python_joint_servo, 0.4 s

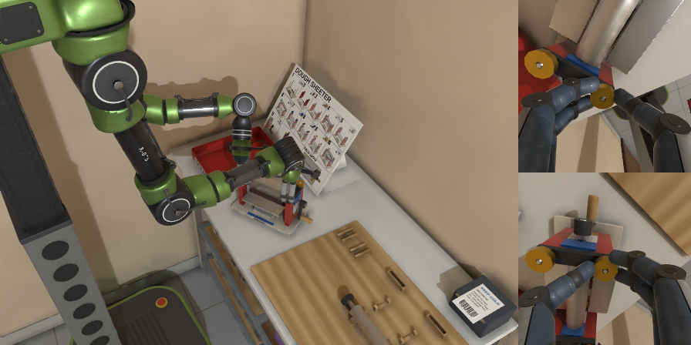R joints 1 5 87 27 -63 133, 545 -183 150, -1 -1 -100, -77 -64 1, 15, tips 0 -18 144, 12 13 145, -12 16 146. L joints -24 15 74 38 -98 78, 470 -25 148, 0 1 -100, -62 -78 -1, 15, tips 0 17 144, 12 -14 145, -12 -17 146. Torso joints 831. Base. Camera -95 -996 1223, 39 61 -69, 84 -55 0
right.servo_j([0.012, 0.079, 1.523, 0.480, -1.095, 2.322])
right.gripper.move(0.015)
right.move_thumb(0.000, -0.018, 0.144)
right.move_index(0.012, 0.013, 0.145)
right.move_middle(-0.012, 0.016, 0.146)
left.servo_j([-0.421, 0.255, 1.293, 0.668, -1.715, 1.363])
left.gripper.move(0.015)
left.move_thumb(0.000, 0.017, 0.144)
left.move_index(0.012, -0.014, 0.145)
left.move_middle(-0.012, -0.017, 0.146)
torso.move(0.831)
base.move(0.000, 0.000, 0.000)

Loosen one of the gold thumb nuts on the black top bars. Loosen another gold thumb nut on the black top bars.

right.servo_j([0.063, 0.264, 1.279, 0.678, -1.700, 1.369])
right.gripper.move(0.000)
right.move_thumb(0.000, 0.006, 0.133)
right.move_index(0.012, 0.000, 0.139)
right.move_middle(-0.012, -0.002, 0.138)
left.servo_j([-0.458, 0.068, 1.535, 0.511, -1.111, 2.279])
left.gripper.move(0.000)
left.move_thumb(0.000, 0.000, 0.137)
left.move_index(0.012, -0.004, 0.142)
left.move_middle(-0.012, -0.001, 0.140)
